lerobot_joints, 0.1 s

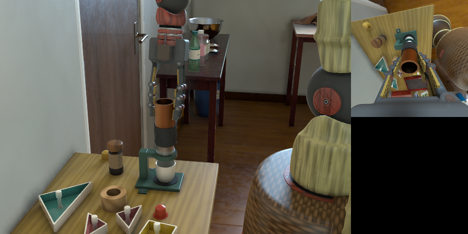R joints 21 5 16 117 16 49 -128, 445 -100 214, -2 22 -97, -99 -10 0, 50. Torso joints 266. Camera 24 895 646, 34 -86 -39, -93 -37 0
{"j1.pos": 21.2, "j2.pos": 5.0, "j3.pos": 15.7, "j4.pos": 117.0, "j5.pos": 15.6, "j6.pos": 48.9, "j7.pos": -127.9, "grip.pos": 38, "t1.pos": 266.0}

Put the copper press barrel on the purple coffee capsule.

{"j1.pos": 21.9, "j2.pos": 4.5, "j3.pos": 16.0, "j4.pos": 117.5, "j5.pos": 16.8, "j6.pos": 48.1, "j7.pos": -129.8, "grip.pos": 31, "t1.pos": 266.1}
